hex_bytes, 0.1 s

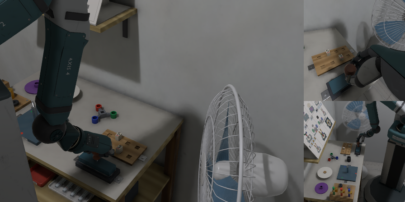R -134 699 699, -14 88 46, 99 13 6, 22, tips 15 27 124, 24 67 125, 6 62 124. Camera 785, 3 59 81, 100 -4 0

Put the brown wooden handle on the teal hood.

7FF7FA810800800800ECC80E80F7FD7FE7ED7FF80180F7FF
